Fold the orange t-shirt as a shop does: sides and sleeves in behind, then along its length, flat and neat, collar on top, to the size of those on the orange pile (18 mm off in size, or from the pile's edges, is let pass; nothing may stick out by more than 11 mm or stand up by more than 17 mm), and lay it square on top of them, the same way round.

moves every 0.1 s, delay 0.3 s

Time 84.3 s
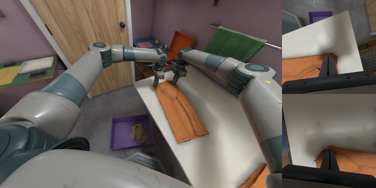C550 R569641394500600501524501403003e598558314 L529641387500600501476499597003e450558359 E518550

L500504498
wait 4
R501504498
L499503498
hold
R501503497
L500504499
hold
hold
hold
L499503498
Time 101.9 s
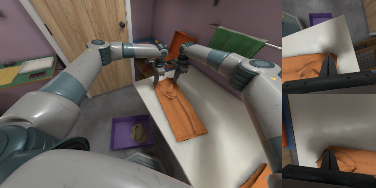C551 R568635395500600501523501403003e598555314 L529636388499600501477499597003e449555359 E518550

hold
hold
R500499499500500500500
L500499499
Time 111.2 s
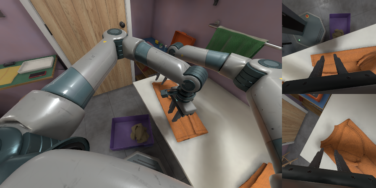C550 R535627386483598512574521436046e601553313 L542620308500600500476500597040e472544355 E518550

B513495438
R501499499500500500500 B513495432
B513495433
R499498498 B511496441
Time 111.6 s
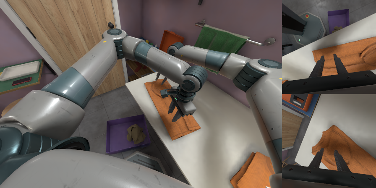C550 R535627386483598512574521436046e599554315 L542620308500600500476500597040e469544354 E518550

B509497454
B505498471
hold
hold
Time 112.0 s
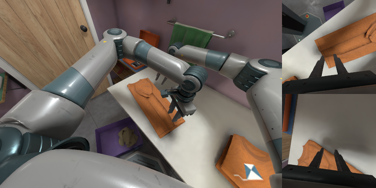C551 R535627386483598512574521437046e599553314 L541620308499600500476500597040e469544354 E518550

hold
hold
hold
R502499493500501500500 L499500498500499500500
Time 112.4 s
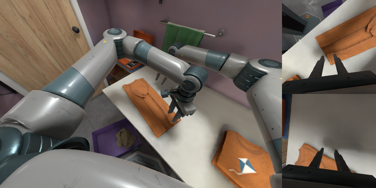C550 R535627386483598512574521437046e601553313 L542620308500600500476500597040e472544355 E518550

R503499486499502499500 L496501496
R505499479 L493501495500498500500
R507499474499503498500 L492502494500497500500
R509499470498504498500 L491502493500496500500
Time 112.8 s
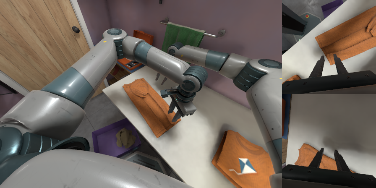C551 R535627385483598512574521436046e601553313 L541620308500600500476500597040e472544355 E518550

R510499466498504498500 L491503492500495500500
R512499462497505498500 L489503491500495500500
R512500459497505498497 L488504491500495500500
R513500456497505497500 L487504490500495500500
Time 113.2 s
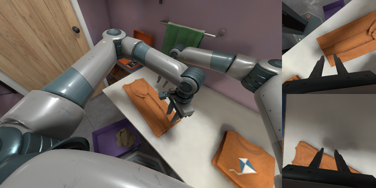C550 R538627378486598512572519433046e606552311 L539620306500600500473500596040e471544355 E518550

R513500454497505497500 L487505489500494500500
R514499452497506497500 L486505489500494500500
R515499450496506497500 L485505489500493500500
R515499449496506497500 L485504489500494500500
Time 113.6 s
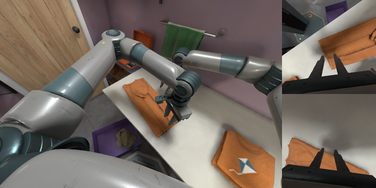C550 R541627365488599510569515429043e614551306 L536622304500600500467500595040e470545356 E518550

R514499449496506497500 L485504489500493500500
R514500450496506497500e520495484 L485504489500494500500
R514500451496506497500e519494484 L486505489500494500500
R513499453497506497500 L486505489500494500500
